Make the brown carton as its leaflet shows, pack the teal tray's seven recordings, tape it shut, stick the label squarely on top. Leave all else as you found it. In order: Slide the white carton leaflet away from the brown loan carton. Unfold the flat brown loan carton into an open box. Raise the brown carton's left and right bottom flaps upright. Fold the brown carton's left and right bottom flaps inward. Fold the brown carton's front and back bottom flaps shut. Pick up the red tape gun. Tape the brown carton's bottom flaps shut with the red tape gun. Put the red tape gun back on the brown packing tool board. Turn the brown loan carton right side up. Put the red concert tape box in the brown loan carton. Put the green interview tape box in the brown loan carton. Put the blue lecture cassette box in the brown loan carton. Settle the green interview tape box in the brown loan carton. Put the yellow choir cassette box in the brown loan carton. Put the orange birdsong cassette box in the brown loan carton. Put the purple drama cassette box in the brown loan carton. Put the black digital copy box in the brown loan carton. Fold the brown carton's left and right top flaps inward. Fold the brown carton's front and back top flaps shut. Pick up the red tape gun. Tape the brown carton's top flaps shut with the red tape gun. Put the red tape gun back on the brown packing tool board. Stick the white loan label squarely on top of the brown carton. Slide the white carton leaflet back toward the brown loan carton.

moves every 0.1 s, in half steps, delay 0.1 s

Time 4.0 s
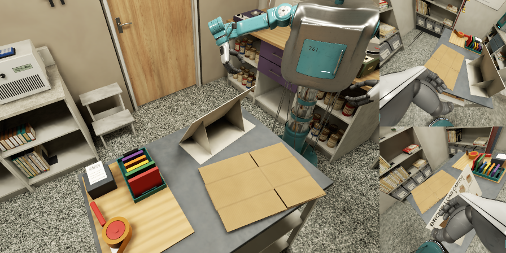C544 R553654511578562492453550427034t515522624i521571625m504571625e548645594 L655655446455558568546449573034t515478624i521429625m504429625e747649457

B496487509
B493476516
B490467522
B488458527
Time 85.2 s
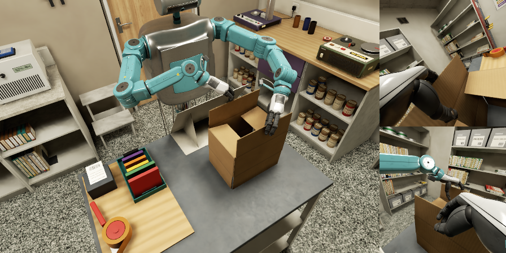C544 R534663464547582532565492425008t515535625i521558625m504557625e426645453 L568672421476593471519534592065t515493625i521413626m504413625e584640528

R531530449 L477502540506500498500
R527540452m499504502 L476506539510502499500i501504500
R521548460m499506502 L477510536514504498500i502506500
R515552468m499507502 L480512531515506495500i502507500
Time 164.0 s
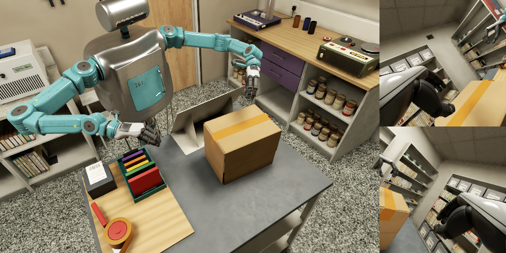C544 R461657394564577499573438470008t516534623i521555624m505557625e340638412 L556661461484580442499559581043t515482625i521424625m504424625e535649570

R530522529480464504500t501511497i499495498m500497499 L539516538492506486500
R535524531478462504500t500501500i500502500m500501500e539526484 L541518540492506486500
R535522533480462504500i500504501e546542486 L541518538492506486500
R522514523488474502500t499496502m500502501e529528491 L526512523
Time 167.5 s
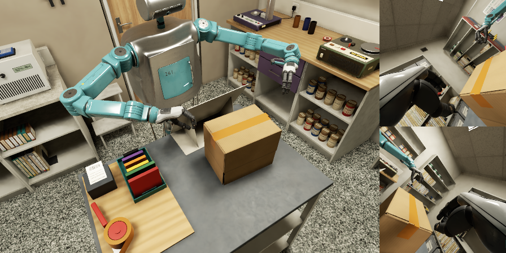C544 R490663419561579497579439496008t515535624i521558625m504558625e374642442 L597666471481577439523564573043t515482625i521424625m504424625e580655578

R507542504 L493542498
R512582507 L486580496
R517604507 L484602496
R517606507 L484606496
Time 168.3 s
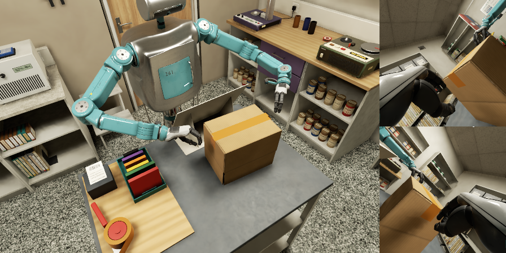C544 R495693421561579497579438496008t515535624i521558625m504558625e380660444 L593696470481577439523564573043t515482625i521424625m504424625e574669577

R534600517 L466600485e467546474
R535594519 L466592483e469544472
R529560514 L469558486
R524524511 L474524489
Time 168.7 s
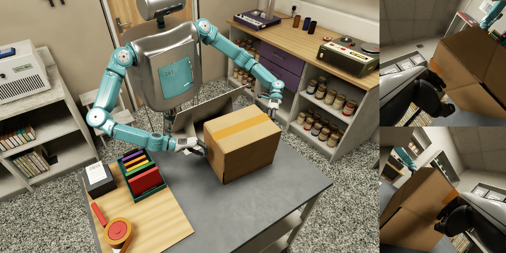C544 R502713424561579497579438496008t515535624i521558625m504558625e388675449 L586717468481577438522564573043t515482625i521424625m504424625e567679572

R521502508 L478502490
R519500509 L481502491
R512500505 L488500493
R506502505500498500500
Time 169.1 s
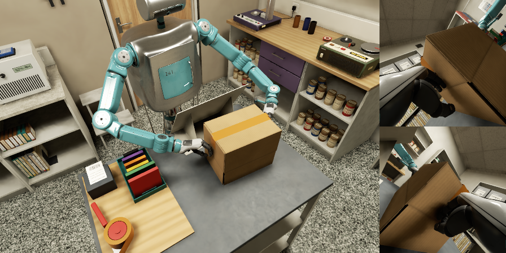C544 R507717426561579497579438496007t515535624i521557625m504558625e392678449 L582720466482577438522564573043t515482625i520425625m504424625e566681572

R503502503 Li501498501
Ri501504501m500501500 Li502498501
Ri501505502 Li502497501
R504488501i501506502 L494490495
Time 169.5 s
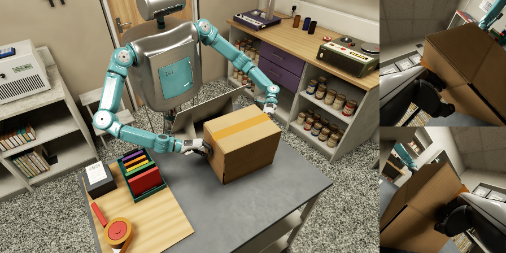C544 R507716426562579497579438496006t515535624i521555624m504558625e393678449 L581719465482577438522564573042t515482625i520426625m504424625e565681572

R507462496 L496468493i502496500
R511442482i501507502e505450467 L501448483
R517440466500496500500i501508502e518460469 L504442472500498500500i502493500
R523446451500494500500i501509502m500501501e531476478 L507446460500496500500i502493501
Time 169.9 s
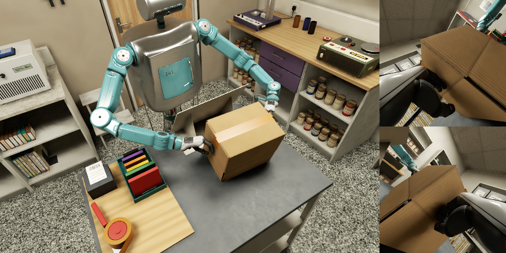C544 R508709424561579497579439496006t515535624i521555624m504558625e393673445 L582713463482577438522564574041t515482625i521427625m504424625e567679572

R526452446502492499500e541486483 L507450454500496500500i502493501
R523462458i501510503 L505458461500496500500i502493501
R513478479 L500476479i502492501
Ri501511503
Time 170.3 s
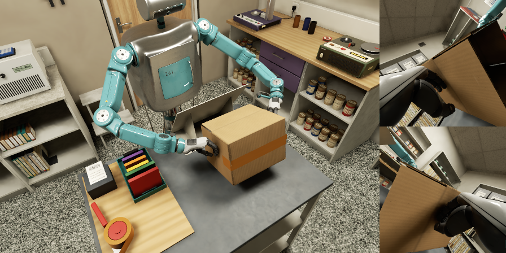C544 R512701413561579499579439499007t515535624i521555624m504559626e399669442 L585704456485577438518564575042t515482624i521426625m504424625e570674567

Ri501511503m500499500
Ri500512503 Li502492500
hold
Ri501512503
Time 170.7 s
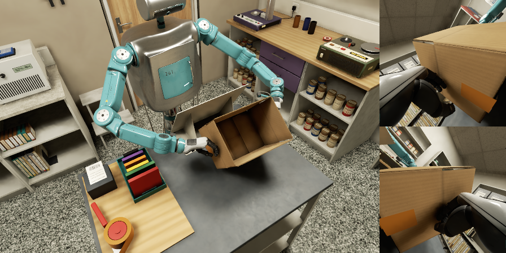C544 R512700413561579499579439499007t515535624i521557625m504558626e399668442 L585703456485577438518564575042t515482624i521425625m504424625e570673567

Li502492500
R505506503500496500500i501512502 L489508499
R504520499500494500500i501512502 L484520501500500500500i502491501
R501530498500494500500 L480530502500496500500
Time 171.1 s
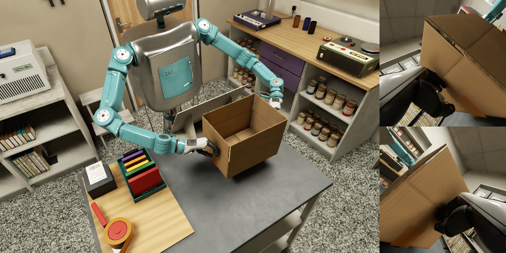C544 R511701413561579500579439500007t515535624i521557625m504558626e400669442 L584705456485577438518564575043t515482624i521424625m504424625e570674567

R501534496501492498500i502512503 L478534503500496500500
R501528498 L480528502500498500500
Ri502512503
R506502506500498500500 L489502497
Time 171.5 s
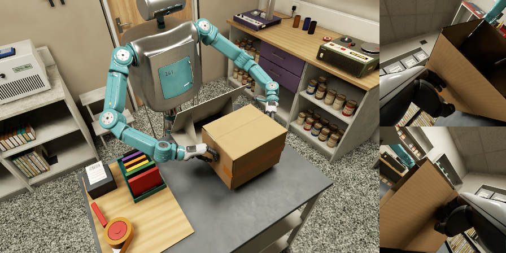C544 R511708411562579502579438503008t515535624i521558626m504558626e403674444 L582711457488577437515564575043t515482624i521423625m504424625e568677569

L489498497500502500500
Li502493500
hold
hold
R510492499 L495492489
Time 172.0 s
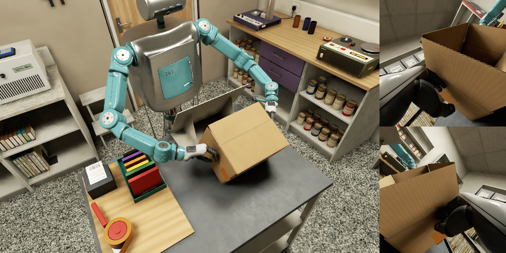C544 R511708411562579502579438503008t515535624i521558626m504558626e403674444 L582711457488577437514564575043t515482624i521424625m504424625e567678570

R514484492i501511502 L499484482
R517478488 L501480477
R516480491 L500482479i503492501e507486481
R511486497i501512502 L496486487e507488488
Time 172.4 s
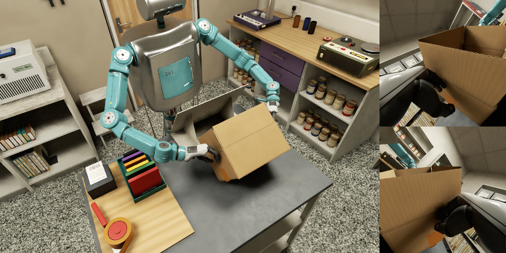C544 R512705409562579502579438503008t515535624i521558625m504558626e405673443 L583708455488577437515564575043t515482624i521424625m504424625e568676567

R507496504 L494494494e503494495
R503504511 L489504503
R499512519 L484514509
R496516522i501513503 L481516512
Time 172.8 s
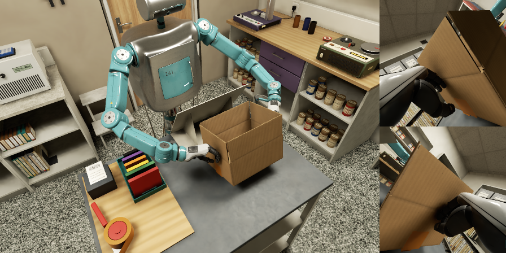C544 R512705408562579502579438503008t515535624i521558625m504558626e406672443 L584707454488577437515564575043t515482624i521424626m504424625e569675567

R497516524 L483514512
R499508517 L485510507
R503502511
hold
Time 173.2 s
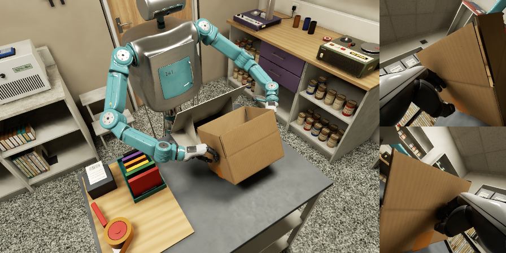C544 R511707411562579502579438503008t515535624i521559625m504558626e403674444 L582711457488577437514564575043t515482624i521424626m504424625e568677570

hold
Ri502511503
hold
Ri502511502
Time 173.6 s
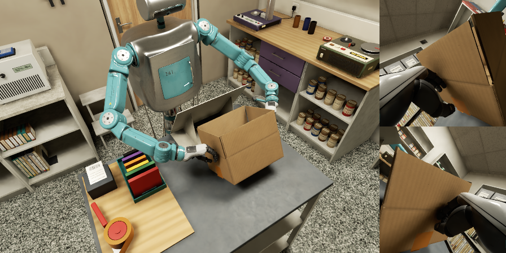C544 R511708411562579502579438503008t515535624i521559626m504558626e403674444 L582711457488577437514564575043t515482624i521424626m504424625e568677570

R510500499 L495502489
R519508486 L501508477
R524514476 L507516467
R522522477 L509522466i502493500
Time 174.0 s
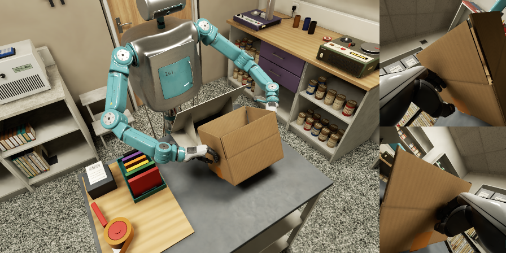C544 R512708409562579502579438503008t515535624i521558625m504558626e406675444 L583712456488577437515564575043t515482624i521424626m504424625e567678567

R519528486 L503526474
R512530498 L496530487
R506530506e514506506 L491530497
R502532512 L486532502
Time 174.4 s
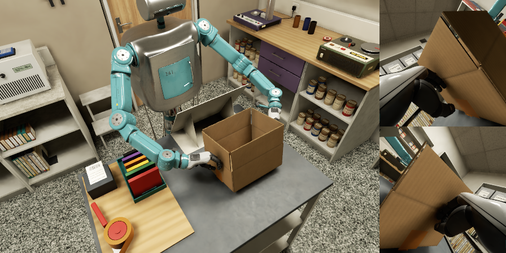C544 R514714405562579503579438503008t515535624i521559625m504558626e414677446 L585717451488577437515564575042t515482624i521425625m504424625e564679559

R498526509i501511503 L490524503
R492514502 L502514506
R486504496 L511504509i502492501
R483502491i500506501 L518500511
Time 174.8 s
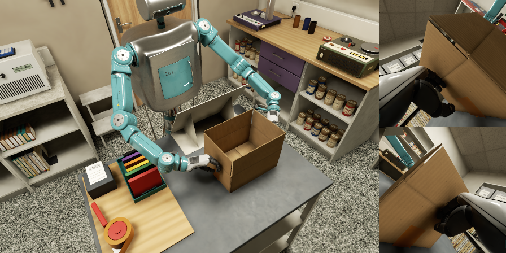C544 R513719406562579502578438503010t515535624i522563627m504558626e414678447 L585722453487577437515564575044t515482624i521421625m504424625e562681558

R483498491i500501500 L520498511i501499500
Ri499493498 L512498507500500500500i499505499
Ri499491498 Li498507499
R499500498i499492498 L500500500
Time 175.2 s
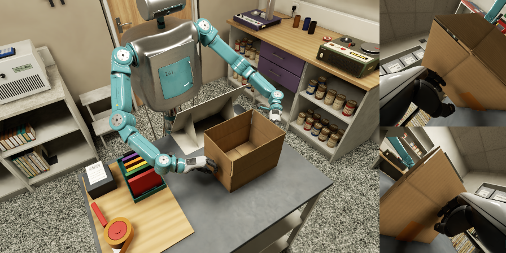C544 R510719404562579503578438503012t515535624i522566627m504558626e412678446 L588722454487577437515564575046t515482624i523418626m504424625e562680557

hold
hold
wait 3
R498500499
hold
